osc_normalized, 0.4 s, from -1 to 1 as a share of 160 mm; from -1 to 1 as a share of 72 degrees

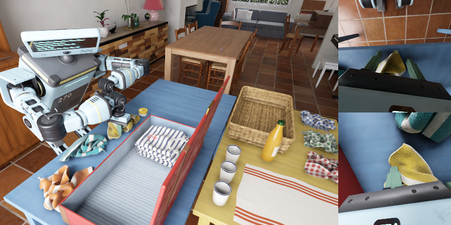R 508 -57 16, 0 0 -100, -99 -13 0, 0. L 361 41 19, 1 -1 -100, 27 96 0, 68. Base. Camera 1113 -774 740, -34 77 -54, 90 43 4

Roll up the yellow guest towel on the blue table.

[-0.003, -0.003, 0.006, 0.000, 0.000, 0.000, 1.00, 0.001, 0.001, 0.001, 0.008, 0.005, 0.000, 0.49, 0.000, 0.000, 0.000]
